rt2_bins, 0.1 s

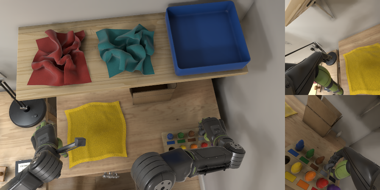R 257 -582 69, 4 -2 -100, 94 -34 4, 9, tips 15 33 124, 23 57 125, 6 58 125, -10 43 56, -22 42 51. L 482 -94 177, 0 0 -100, -100 0 0, 96, tips 15 12 123, 21 -106 124, 4 -106 125, -13 -107 122, -28 -104 102. Base. Camera 230 -273 1044, 27 -17 -95, -50 -87 1

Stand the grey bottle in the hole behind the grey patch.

0 128 128 128 128 128 128 255 128 126 129 128 129 129 128 128 128 128 128 128 128 128 128 128 128 128 128 128 128 0 128 128 128 128 128 128 128 128 128 128 128 128 128 128 128 128 128 128
